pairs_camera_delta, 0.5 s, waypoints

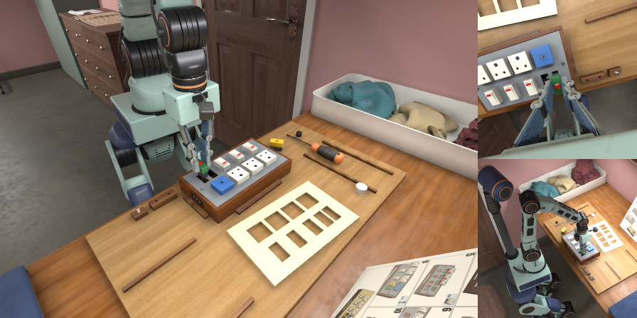R -91 4 614, 1 79 61, -75 41 -52, 18. Base. Camera 1278, -1 -79 -61

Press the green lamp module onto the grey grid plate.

position x=+0 y=+6 z=+6 rotation rx=+0.0 ry=-1.0 rz=-0.8 grip=-18 | base forward=+0 left=+0 turn_left=+0.0
